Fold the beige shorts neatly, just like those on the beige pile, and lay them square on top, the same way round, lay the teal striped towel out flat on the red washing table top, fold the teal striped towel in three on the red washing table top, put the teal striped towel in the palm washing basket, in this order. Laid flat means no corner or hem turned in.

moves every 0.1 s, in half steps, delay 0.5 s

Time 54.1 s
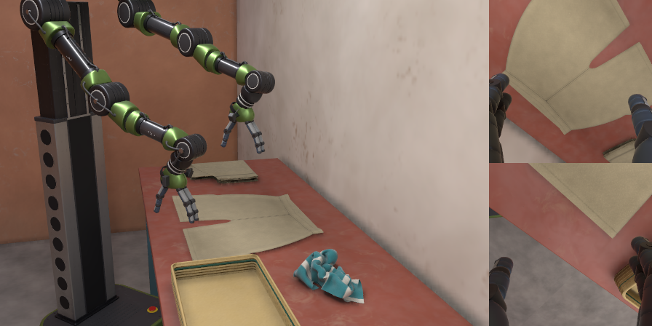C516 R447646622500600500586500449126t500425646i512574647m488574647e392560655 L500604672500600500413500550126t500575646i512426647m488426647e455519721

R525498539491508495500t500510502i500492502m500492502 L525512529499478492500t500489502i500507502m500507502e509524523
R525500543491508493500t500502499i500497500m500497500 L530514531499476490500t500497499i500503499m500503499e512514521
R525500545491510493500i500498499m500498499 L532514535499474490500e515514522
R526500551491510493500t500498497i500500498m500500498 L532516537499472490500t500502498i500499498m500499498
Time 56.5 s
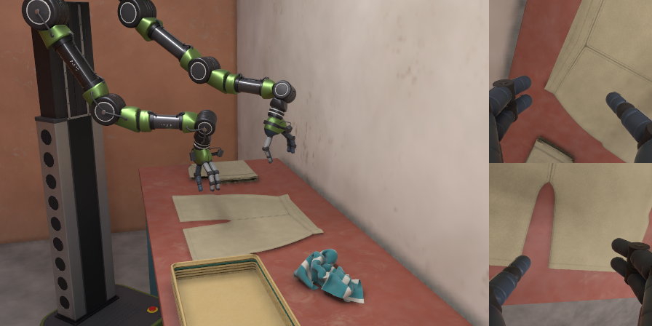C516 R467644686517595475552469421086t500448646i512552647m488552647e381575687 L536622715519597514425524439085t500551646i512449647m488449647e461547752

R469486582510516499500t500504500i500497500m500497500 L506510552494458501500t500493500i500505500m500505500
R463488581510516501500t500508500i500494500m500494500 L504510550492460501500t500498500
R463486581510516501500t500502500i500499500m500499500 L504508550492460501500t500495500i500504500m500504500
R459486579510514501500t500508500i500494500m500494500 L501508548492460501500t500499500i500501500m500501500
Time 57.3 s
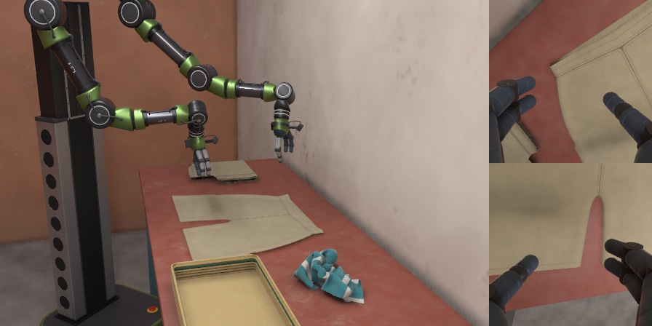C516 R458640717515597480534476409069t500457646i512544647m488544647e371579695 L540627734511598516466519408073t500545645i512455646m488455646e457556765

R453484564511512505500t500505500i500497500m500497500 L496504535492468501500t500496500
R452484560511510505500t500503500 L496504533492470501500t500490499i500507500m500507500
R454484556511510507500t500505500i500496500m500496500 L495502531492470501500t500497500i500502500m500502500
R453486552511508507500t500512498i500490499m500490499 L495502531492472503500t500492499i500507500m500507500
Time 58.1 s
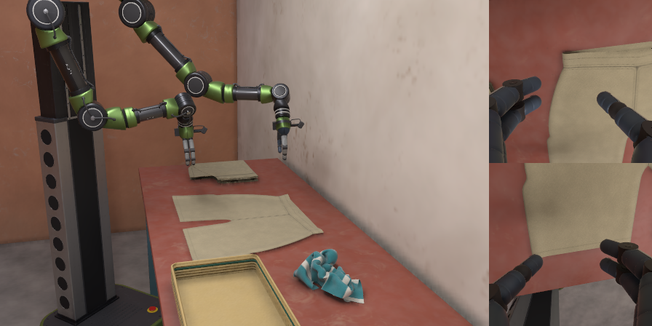C516 R443635742508599491521490403062t500461646i512540647m488540647e361582698 L540630748504600509508508401056t500535645i512462646m488462646e451564774

R465488532507506505500i500499500m500499500 L494498517494482501500t500495499
R469490526507504505500i500499500m500499500 L494498515494484501500t500499500
R478492517 L495498509t500495500i500503500m500503500
Lt500501500i500501500m500501500
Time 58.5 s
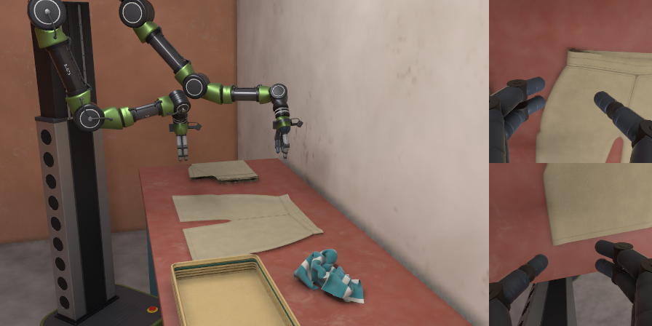C516 R435632751503600496516496401049t500468645i512533646m488533646e358583699 L540630753501600504524504403054t500536646i512465646m488465646e449566777

Lt500501500
Li500499500m500499500
hold
hold
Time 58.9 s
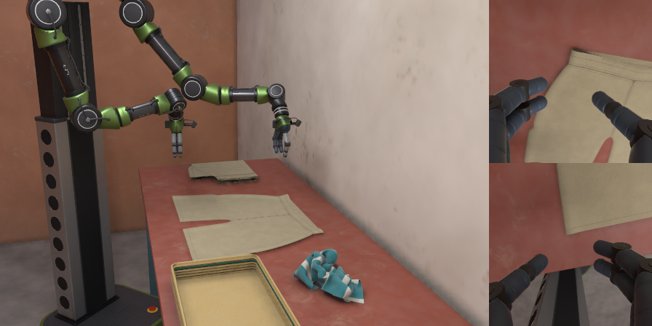C516 R430631755500600499514499401050t500466646i512533647m488533647e356583699 L539630755500600500533500405049t500533645i512467646m488467646e447567779

hold
R496498498 L494496501
hold
R496498498 L494496499
L496496498
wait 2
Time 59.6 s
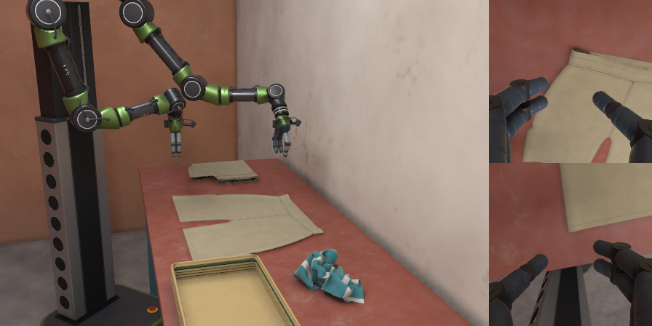C516 R430630756500600500514500401050t500466646i512533647m488533647e356584699 L539630756500600500533500406049t500534645i512467646m488467646e447568779

R496502500 L496500500
R496510500e502512500 L496508500e504510500
R496524498e502526500 L496524500e504524500
R498540498e502540500 L498540498e504538500
R498552498e502546500 L498552498e504544500
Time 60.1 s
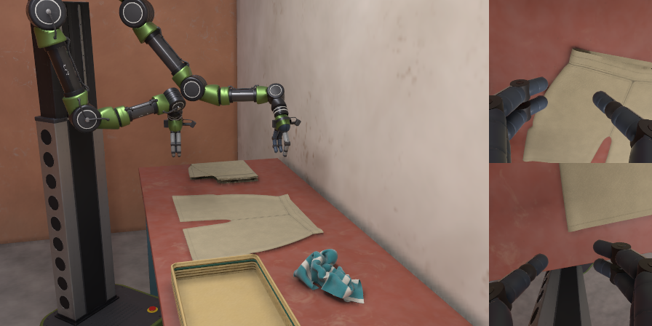C516 R430630756500600500514500401050t500466646i512533647m488533647e356584699 L539630756500600500533500406049t500534645i512467646m488467646e447568779

R498558500e502548500 L498556498e504546500
R498554500e502548500 L498552498e504546500
R498550500e502548500 L498548500e504546500
R498546498e502548500 L498544500e504546500
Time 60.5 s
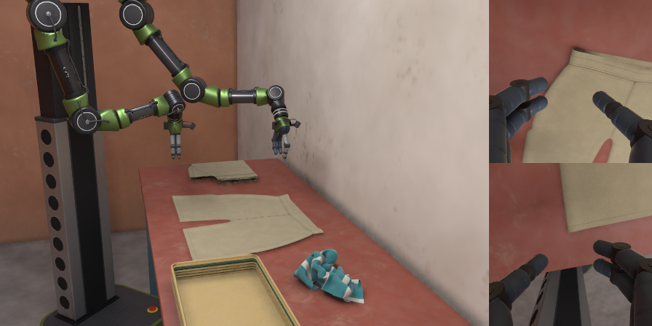C516 R429634756500600500514500401050t500466646i512533647m488533647e355587699 L539634756500600500533500406049t500534645i512467646m488467646e447572779

R496546498e502548500 L496546500e502546500
R496546498e502548500 L496544498e502546500
R498546500e502548502 L496544498e502546500
R498548500e502548502 L498544498e504546500
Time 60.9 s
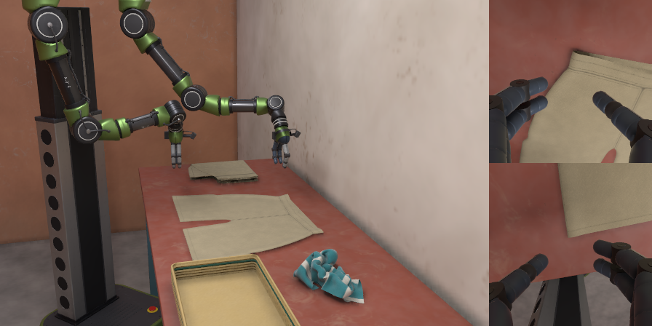C516 R430645756500600500514500401050t500466646i512533647m488533647e355596699 L539644756500600500533500406049t500534645i512467646m488467646e447580779

R498546500e502548502 L498546500e504546500
R498546498e502548500 L498546500e504546500
R498544498e502548500 L498544500e502546500
R498536498e502548502 L498534498e502548500
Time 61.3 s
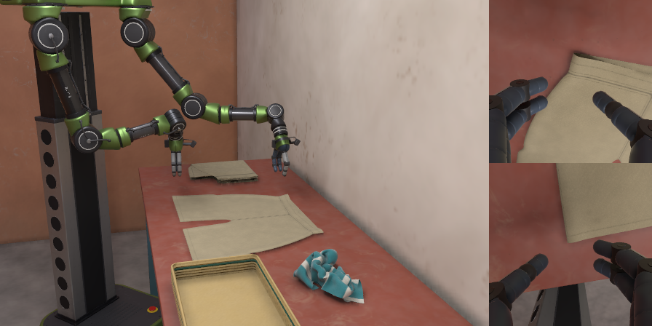C516 R429652756500600500514500401050t500466646i512533647m488533647e355603699 L539652756500600500533500406049t500534645i512467646m488467646e447587779

R496524500e502536502 L496522498e502536500
L496508498
hold
hold
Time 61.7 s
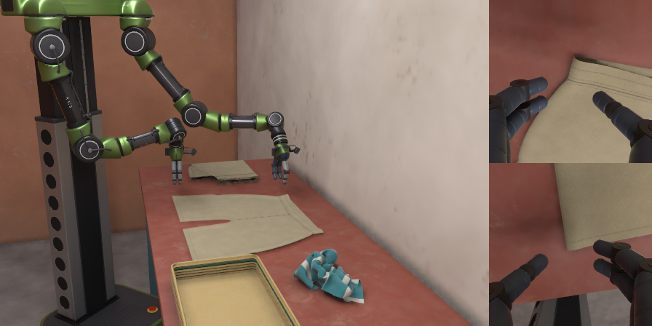C516 R429661756500600500514500401050t500466646i512533647m488533647e355612699 L539661756500600500533500406049t500534645i512467646m488467646e447596779

R498500498
hold
L498498500
R498502500 L500500500
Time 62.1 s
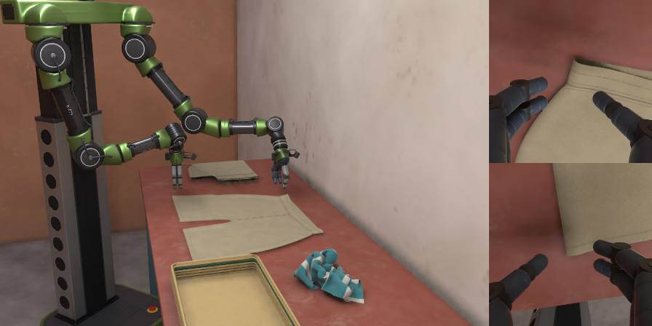C516 R429665756500600500514500401050t500466646i512533647m488533647e355618699 L539665756500600500533500406049t500534645i512467646m488467646e447603779

R500506500 L500504498
R502510498 L502510496500498500500
R504514498 L504514496
R504520498500502500500 L506518495
R504522498 L505520493
R502524498 L503522494
R500524498 L502522496
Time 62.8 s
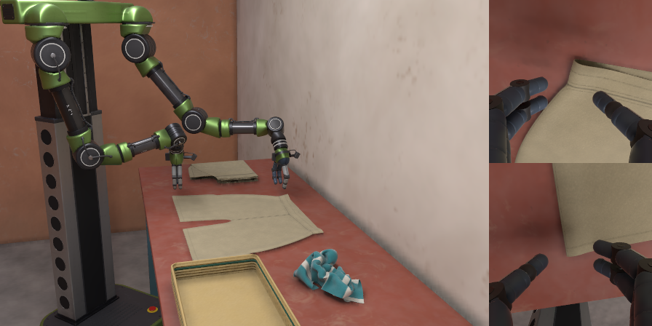C516 R430666756500600500514500401050t500466646i512533647m488533647e356618699 L539665755500600500533500406049t500534645i512467646m488467646e447602779

R500524500 L500524498
R498524500 L498522498
R498524500 L498522498
R498522500 L498520498
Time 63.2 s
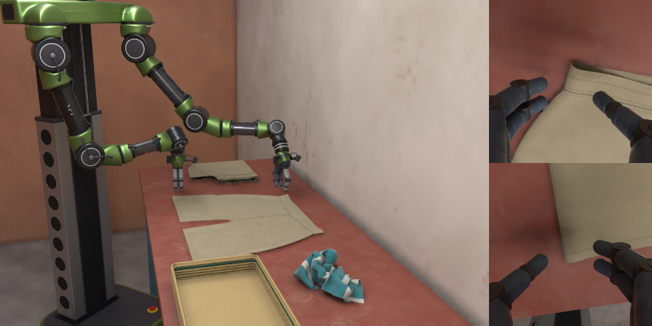C516 R431669755500600500513500401050t500466646i512533647m488533647e356618699 L541669755500600500534500406049t500534645i512467646m488467646e449600778

R498520498 L498520500
R498516498 L498516500
R498510498 L496510500
R498504500
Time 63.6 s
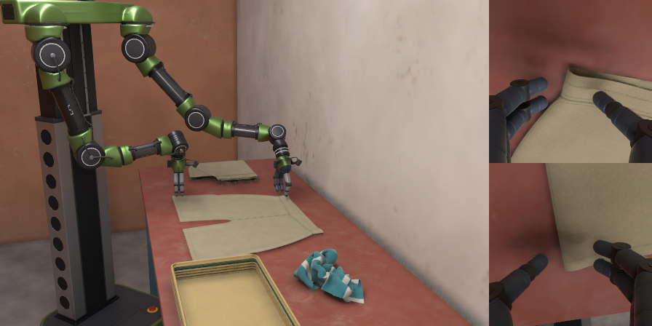C516 R431673755500600500513500401050t500466646i512533647m488533647e356618699 L541673754500600500534500406049t500534645i512467646m488467646e450599778

hold
hold
R498504500 L498502500
R498506500 L498504500t500501501
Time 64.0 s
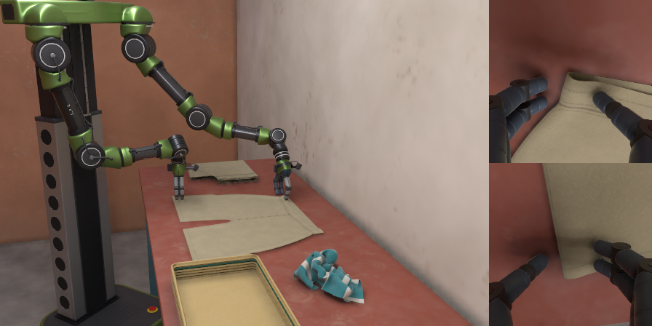C516 R431677755500600500513500401050t500466646i512533647m488533647e356618699 L541677754500600500534500406049t500534645i512467646m488467646e452598778

R498508498 L498506500
hold
R498508498 L496508500
hold
hold
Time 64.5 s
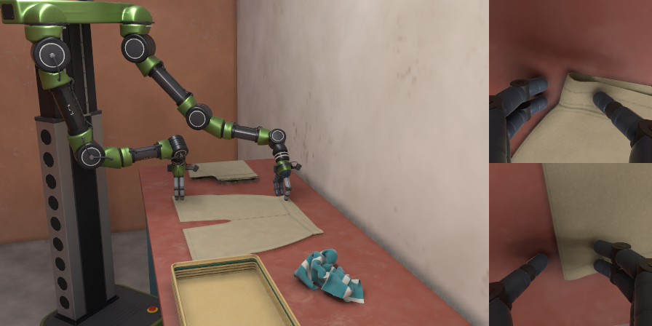C516 R431678756500600500513500401050t500466646i512533647m488533647e357618699 L541678754500600500534500406049t500534645i512467646m488467646e452598778

Rt500503499i500499500m500499500 Lt500498500i500501500m500501500
Rt500508498i500495499m500495499 L498506498t500493499i500505499m500505499
R498506498t500502499i500499500m500499500 Lt500499500i500501500m500501500
Rt500508499i500494500m500494500 L498504498t500492498i500506499m500506499
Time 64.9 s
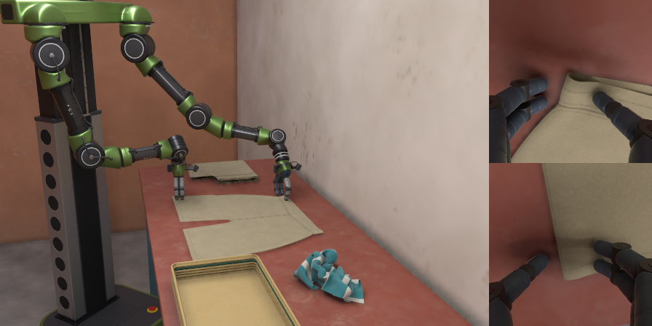C516 R431678755500600499513499401050t500466646i512533646m488533646e357618699 L541678754501600499534499406049t500533645i512467646m488467646e452598778

R498504498t500501501i500498501m500498501 Lt500498501i500502501m500502501
Rt500502501i500496501m500496501 L496504500t500497501i500504501m500504501
Ri500496501m500496501 Lt500493499i500505499m500505499
Rt500505499i500496500m500496500 Lt500498501i500502500m500502500
Rt500514496i500490498m500490498 Lt500493499i500505499m500505499
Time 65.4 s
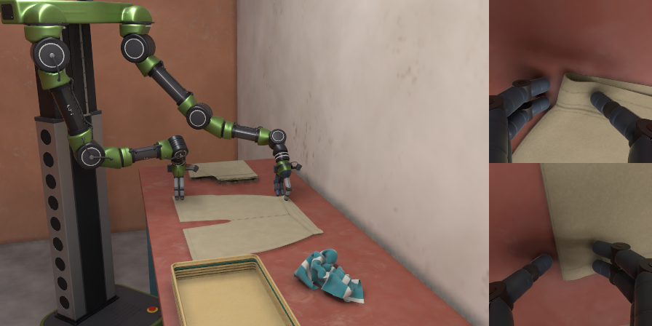C516 R431678755500600499513499401043t500471645i512531646m488531646e357618699 L541678754501600499534499406044t500531645i512470646m488470646e452598778

Rt500502500i500499500m500499500 Lt500502501i500499501m500499501
R496504498t500505499i500495499m500495499 Lt500495499i500504499m500504499
R496504498t500493502i500499501m500500501 L494504501t500489497i500509498m500509498
Rt500498501i500497501m500497501 Lt500481494i500515496m500515496
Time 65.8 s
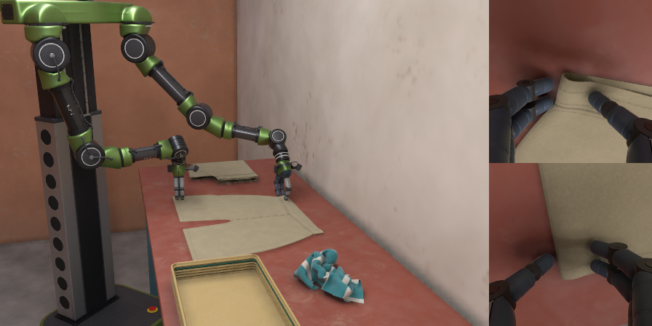C516 R431678755500600499513499401039t500473645i512529646m488529646e357618699 L541678753501600499534499406036t500527645i512474646m488474646e452598778

R498504496 L496504498t500479492i500516495m500516495
Rt500502500i500500501m500500501 Lt500485495
Rt500511497i500494499m500494499 Lt500495499i500505499m500506499
Rt500518494i500488497m500488497 Lt500502503i500500502m500501502
